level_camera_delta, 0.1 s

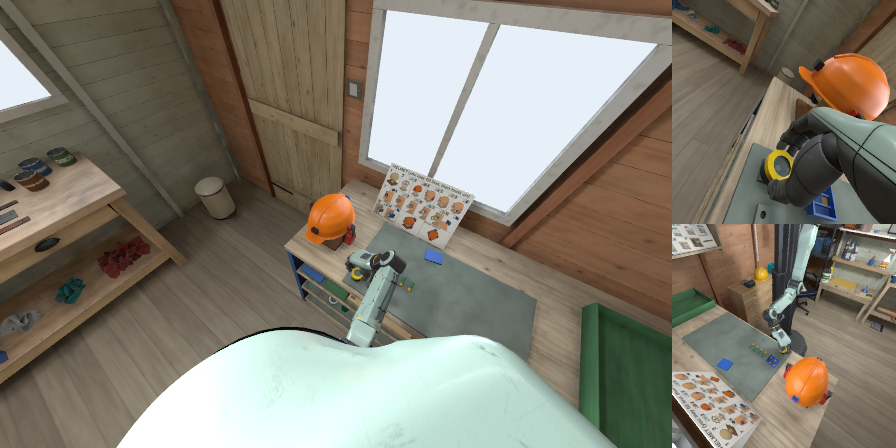R 95 910 446, -1 100 0, -67 0 74, 47, tips 18 22 148, 32 87 150, 8 89 150, -14 51 67. Base. Head -36 52. Camera 978, 0 78 62, 100 0 0

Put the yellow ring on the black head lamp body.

R500501501500535499485t502512499i498494499m500494499r500499501 E501500
